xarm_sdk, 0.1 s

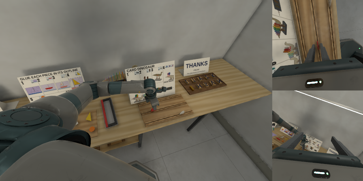R 396 -361 646, 50 86 -7, 85 -48 21, 128. L 568 113 77, 17 -17 -97, -73 -69 0, 22. Base. Head 27 49. Camera 124 34 775, 58 30 -76, 46 -89 0
right.set_servo_cartesian([396.4, -361.3, 645.9, 108.6, -77.3, 131.6])
right.set_gripper_position(850)
left.set_servo_cartesian([568.3, 113.0, 77.3, -179.9, -14.0, -46.7])
left.set_gripper_position(143)
base.move(0.0, 0.0, 0.0)
head.move(27.4, 49.4)

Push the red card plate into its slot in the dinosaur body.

right.set_servo_cartesian([396.3, -361.3, 646.0, 108.6, -77.2, 131.6])
left.set_servo_cartesian([568.6, 113.0, 70.4, -179.8, -14.1, -46.8])
base.move(0.1, 0.1, 0.0)
